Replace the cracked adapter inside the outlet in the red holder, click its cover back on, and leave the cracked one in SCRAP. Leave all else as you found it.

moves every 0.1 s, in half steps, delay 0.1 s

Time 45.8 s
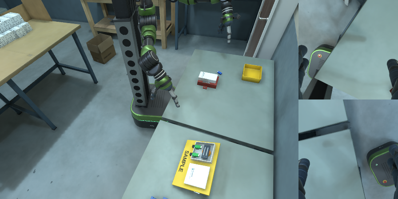C548 R498675403502600490416507554126t500425646i512574647m488574647e482615504 L608663527505600496509496400126t500575645i512426647m488426647e531608594

R499498502 L499498502
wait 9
B501497496
B503489487
B506478474
B508467461
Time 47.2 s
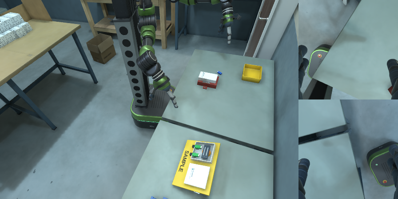C548 R495674400501599490418507556126t500425646i512574647m488574647e482615502 L607663522505600496507495400126t500575645i512426647m488426647e532608591

B510457449
B511449439
B513443433
B513439429
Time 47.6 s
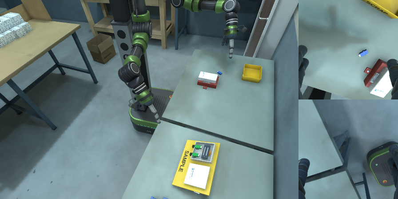C548 R470675379500600490427507568126t500425646i512574647m488574647e474615484 L600663481504600496491496400126t500575645i512426647m488426647e536608566

B513438427
R496498505 L496498505 B512440428
B512444433
B511449439
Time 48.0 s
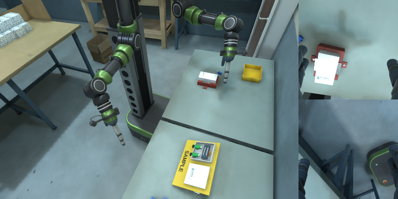C548 R432675357498600491443507582126t500425646i512574647m488574647e458615460 L580663430503600495471496404126t500575645i512426647m488426647e535608527

B510457448
B508466459
B506477472
B503488485
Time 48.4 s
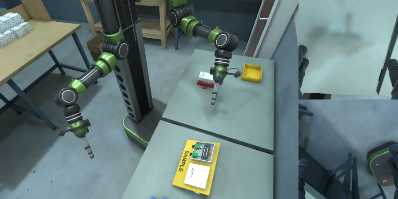C548 R403675347497600491455507589126t500425646i512574647m488574647e443615444 L560663399502600495458497409126t500575645i512426647m488426647e529608498

hold
hold
hold
hold
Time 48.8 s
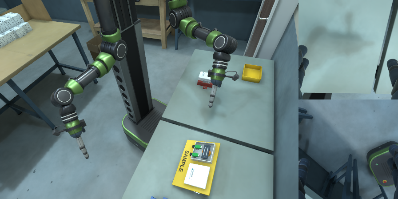C548 R401674348497599491456507590126t500425646i512574647m488574647e440615442 L559663397502600494456496410126t500575645i512426647m488426647e528608494

hold
hold
hold
hold
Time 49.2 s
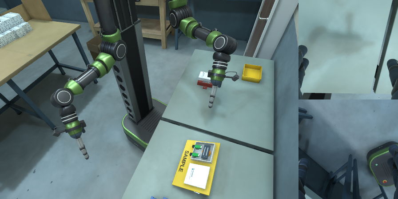C548 R401675347497600491456507590126t500425646i512574647m488574647e440615442 L558663396502600495456496410126t500575645i512426647m488426647e528608494

hold
hold
hold
hold
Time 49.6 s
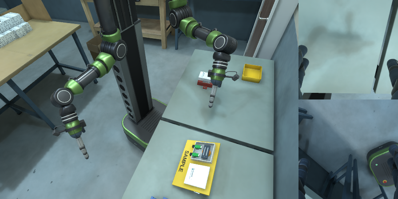C548 R401675347497600491456507590126t500425646i512574647m488574647e440615442 L559663397502600495456496410126t500575645i512426647m488426647e528608494

R528496487500490500500t500505500i500495500m500495500 L526494513498500496500t500495500i500505500m500505500
R561492473500480500500t500512500i500488500m500488500 L553490525496498492500t500488500i500512500m500512500
R597488462500468500500t500511500i500489500m500489500 L583486540496498486500t500488500i500512500m500512500
R615486461502464500500t500511499i500490499m500490499 L595486550496498484500t500489500i500511500m500511500
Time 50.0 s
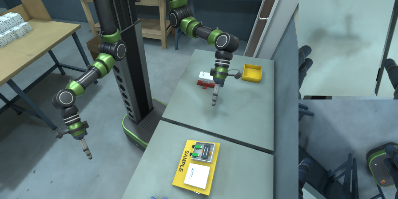C548 R406674344497600491450506587114t500434646i512565647m488565647e439615441 L564662399505600493457496410115t500567646i512435647m488435647e528608495

R627484461502460500500t500511499i500490499m500490499 L601482554496498482500t500489500i500511500m500511500
R629484465502460500500t500511500i500489500m500489500 L599482558494498480500t500489500i500511500m500511500
R633486473500460500500t500511500i500488500m500488500 L597480560496498480500t500489500i500511500m500511500
R632486481500460500500t500509501i500493501m500493501 L594480566499500478500t500489498i500511497m500511497
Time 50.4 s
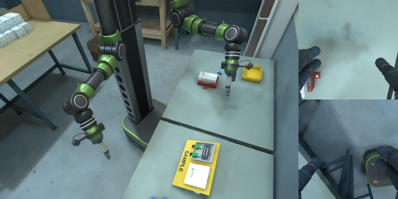C548 R428672337498600492432505573088t500447645i512552647m488552647e439615439 L581660407515598491457498410088t500553646i512448647m488448647e531609499

R634486489500460498500t500502500i500498500m500498500 L592478568499500478500t500489494i500511493m500511493
R634486495500460498500t500507500i500494500m500494500 L590478570501502478500t500488488i500512487m500512487
R636488503502460498500t500518498i500485499m500485499 L588478574501504478500t500488486i500512487m500512487
R636488509502460500500t500505500i500497500m500497500 L586478576503504476500t500489490i500510491m500510491
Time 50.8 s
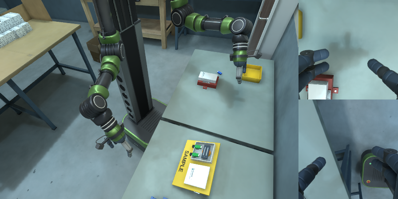C548 R451670335500600492417504555072t500456646i512544647m488544647e440615436 L597656418527596490457503410056t500538637i512464637m488464637e532610504

R634488515502462500500t500494500i500504500m500504500 L584478580503506474500t500495498i500503499m500503499
R631488523500462500500 L580476580505506474500t500500498i500500499m500500499
R631490531500462500500 L578474584507510472500t500498499i500502499m500502499
R629490539500462500500 L574472586509512472500t500498498i500502498m500502498
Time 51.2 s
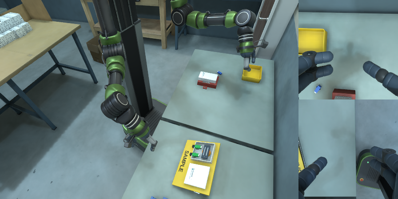C548 R474669337500600493406503535073t500455646i512544647m488544647e441615433 L612652431541591490455511412044t500531631i512470632m488470632e532611508

R627490545502462500500 L570470588511514470500
R625490551502462500500 L566470588513518470500
R623492557502462500500 L560472583515520470500
R621494563502462500500 L552474577515524472500
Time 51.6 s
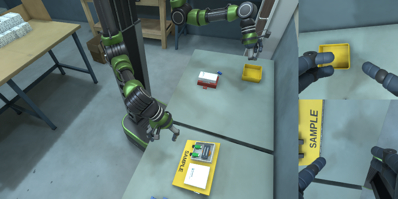C548 R495667345501600494401502513074t500454646i512545647m488545647e444614431 L624647446555583491450524417040t500529629i512472630m488472630e532612513

R616494569500462498500 L544476569517526472500
R614494575500462498500 L537476561517528474500
R608494581500462500500 L529480551519528476500
R604494587502462500500 L521482543519530478500
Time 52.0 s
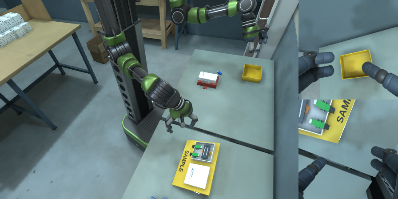C548 R516666356502600494400501491074t500454646i512545647m488545647e448614430 L632643457566575489443540429040t500529629i512472630m488472630e531613516

R600496592502464500500 L515484534518532480500
R596496596502464500500 L511486528516532480500
R592496600500464500500 L507488522516534482500
R586496604500464500500 L504490516516534484500
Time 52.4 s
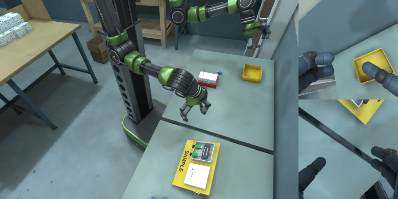C548 R533666372502600495405500470074t500454646i512545647m488545647e452614430 L635641463572568484436554445040t500529629i512472630m488472630e530613518

R579498610500464500500 L500492510516534486500
R573498614502464500500 L498494506516536486500
R569498618502464502500 L494496504516536488500
R563500620502464502500 L490496502514536488500
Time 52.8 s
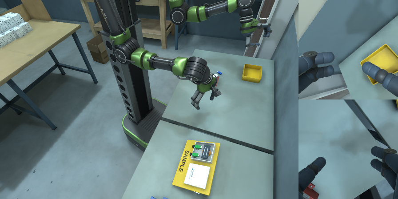C548 R547666390502600495413499450075t500454646i512545647m488545647e457613431 L636640464573564475432564464040t500529629i512472630m488472630e530613518

R557500623500464502500 L488498498514536490500
R551500625500464500500 L486498496514538490500
R545498629500464500500 L484500494514538492500
R537500631502464500500 L480500494514538492500
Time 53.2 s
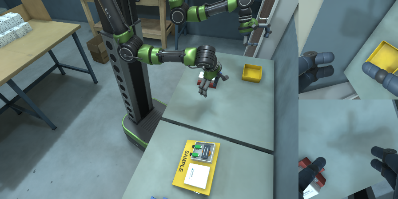C548 R557666411502600495426498433075t500454646i512545647m488545647e462612433 L634639464570562465430570486040t500529629i512472630m488472630e530613519

R531500633502466500500 L478502493512538492500
R525500633502466500500 L476502491512538492500
R519500634500466500500 L476504491512540494500
R513500632500466500500 L474504491512538496500
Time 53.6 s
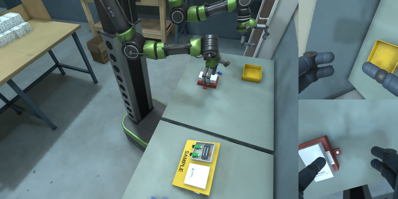C548 R562666434502600496441498419075t500454646i512545647m488545647e465612437 L631640462564562454433574506040t500529629i512472630m488472630e530613519

R507500622500468502500 L474504493510536496500
R502500602500474502500 L476504493508530496500
R498500566502482500500 L484502496506520498500
R497500532 L490500498
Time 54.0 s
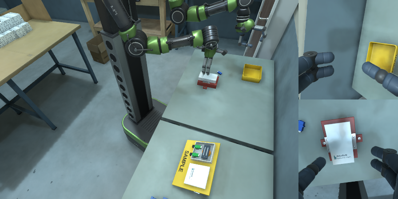C548 R564666454502600495456496410075t500454646i512545647m488545647e468611442 L627641461555564446437574524040t500529629i512472630m488472630e530613519

hold
hold
hold
R498498500
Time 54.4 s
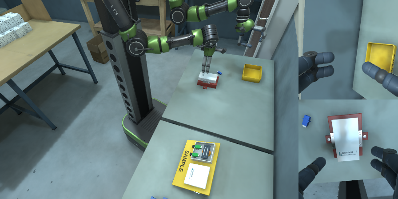C548 R564667456502600496458498409075t500454646i512545647m488545647e469611442 L626641460553565445438574527040t500529629i512472630m488472630e530613519

hold
hold
R496496500 L496496500
L494496500
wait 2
